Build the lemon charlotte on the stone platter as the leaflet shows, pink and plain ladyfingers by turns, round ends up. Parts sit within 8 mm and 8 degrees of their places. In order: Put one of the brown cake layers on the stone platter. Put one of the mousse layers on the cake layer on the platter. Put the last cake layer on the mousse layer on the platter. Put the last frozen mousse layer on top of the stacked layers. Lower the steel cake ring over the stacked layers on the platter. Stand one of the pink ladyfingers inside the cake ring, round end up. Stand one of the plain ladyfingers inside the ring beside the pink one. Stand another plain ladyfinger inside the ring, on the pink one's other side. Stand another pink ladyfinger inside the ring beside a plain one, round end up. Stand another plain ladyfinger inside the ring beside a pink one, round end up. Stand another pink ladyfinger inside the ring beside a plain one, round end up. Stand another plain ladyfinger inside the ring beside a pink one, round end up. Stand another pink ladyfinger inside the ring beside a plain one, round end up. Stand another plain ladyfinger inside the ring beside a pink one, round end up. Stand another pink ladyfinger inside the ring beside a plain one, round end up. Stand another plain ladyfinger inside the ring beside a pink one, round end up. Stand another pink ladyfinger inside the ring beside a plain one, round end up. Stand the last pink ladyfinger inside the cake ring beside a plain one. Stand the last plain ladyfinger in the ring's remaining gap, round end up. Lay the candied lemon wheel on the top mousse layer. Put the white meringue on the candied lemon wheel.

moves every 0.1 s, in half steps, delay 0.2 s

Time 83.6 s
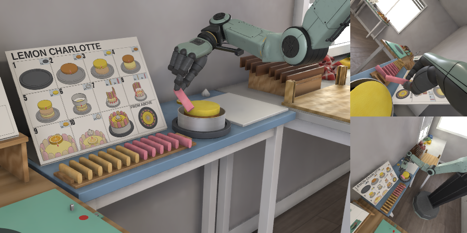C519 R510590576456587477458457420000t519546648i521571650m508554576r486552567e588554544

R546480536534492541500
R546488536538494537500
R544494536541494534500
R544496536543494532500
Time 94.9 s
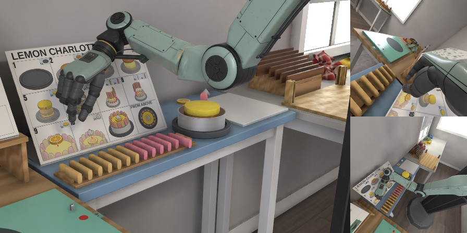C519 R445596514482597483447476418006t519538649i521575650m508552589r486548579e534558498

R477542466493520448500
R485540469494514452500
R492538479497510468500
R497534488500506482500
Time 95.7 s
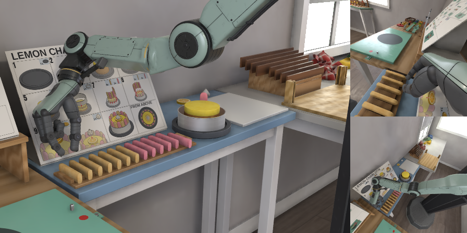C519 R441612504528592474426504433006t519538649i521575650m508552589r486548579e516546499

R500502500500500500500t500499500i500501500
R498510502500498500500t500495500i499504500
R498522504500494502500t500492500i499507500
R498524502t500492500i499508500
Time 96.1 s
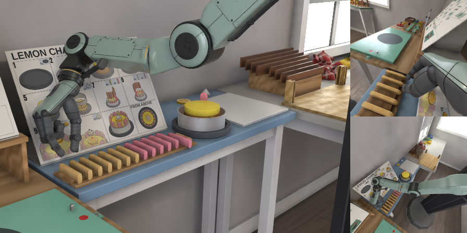C519 R441612504528592474426504433007t519538649i521575650m508552589r486548579e517546499

R498520500
R504512498500500498500
R507506493498500496500
R511504487493500493500
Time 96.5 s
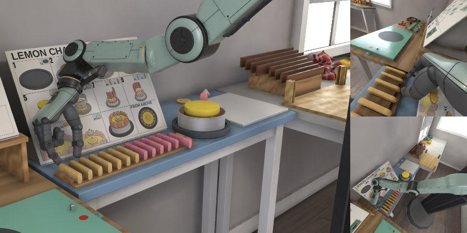C519 R440617504528592474428503431019t519529649i520583650m508552589r486548579e514544500

R516502482489502489500
R515502487491502493500
R509502491496500496500
R504500498498504498500
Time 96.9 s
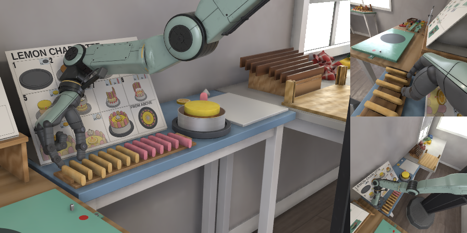C519 R443618501533589469427504432020t519529649i520583650m508552589r486548579e513543501

R498498502500510500500
R498500502500508500500
hold
hold
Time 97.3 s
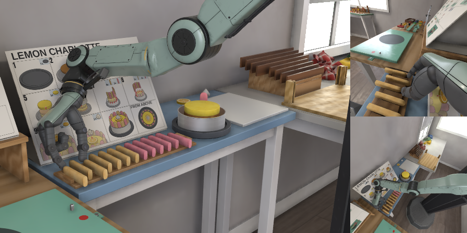C519 R444618501533588467424503435020t519529649i520583650m508552589r486548579e515545500

Rt500502500i500497500
Rt501506500i501494500
Ri501493500
Rt500505500i500493500
Rt500504500i501494500
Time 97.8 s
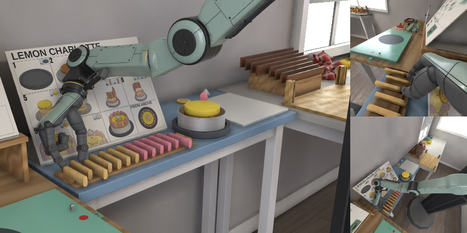C519 R444618501533588466424503435014t519533649i521579650m508552589r486548579e516545500

Rt500504500i501494500
Rt500504500i501494500
Rt500504500i501494500
Rt500504500i501494500
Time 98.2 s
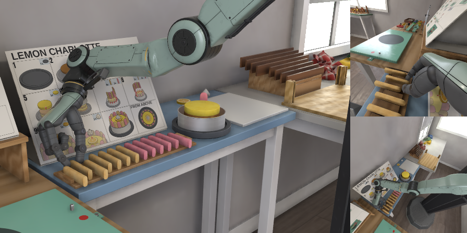C519 R444618501533588466424503435005t520538649i522571651m508552589r486548579e516545500

Rt499500500i500497500
R500500500t500504499i500495498
Rt501508497i501491496m500500497r500500497
Rt501511497i502490496m500500496r500500496
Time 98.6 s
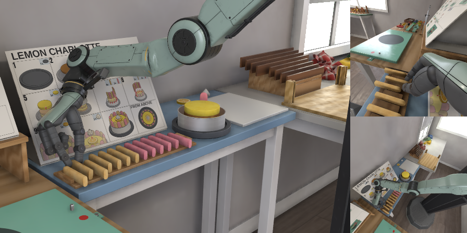C519 R444618501533588466424503435001t520539649i522568651m508552589r486548579e516545500

R500496500m500500496
R500492500i502490497m500500496r500500497
R500486500t501510497m500500496r500500497
R500480500m500500496r500500497
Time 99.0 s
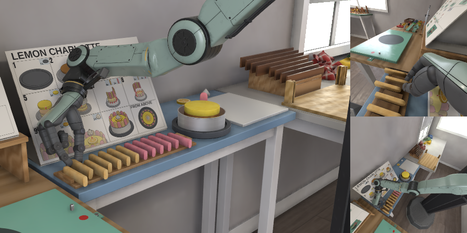C519 R444617501533588466424503435000t520541649i522567650m508552585r486548576e516545500

R500472500m500500496r500501497
R502468500500502500500
R511468511503504508500i501489496m500500497r500501497
R520468524505506516500
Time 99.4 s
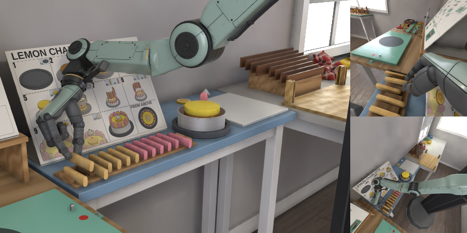C519 R444612501532589467424503435000t520541648i523567651m508552580r486549572e517546500

R529470533506508522500m500501498r500501497
R538474543509510527500
R545478548511512529500
R554476557513510533500
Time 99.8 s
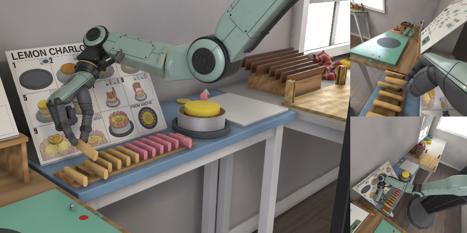C519 R448606507518593470421496439000t520541648i522567650m508553577r486550568e526554497

R563474568516508539500
R573470575518506541500
R582468577522502540500
R586466578524498538500
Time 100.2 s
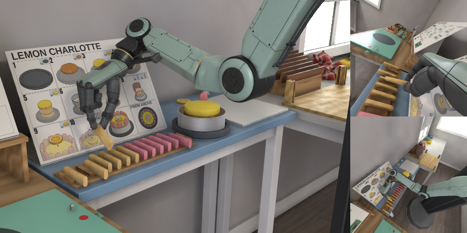C519 R459600521490598480419480444000t519541648i522567650m508554577r486551568e544564494

R588466578525496536500
R590466578527494532500
R589468576527494530500
R590470578529494527500
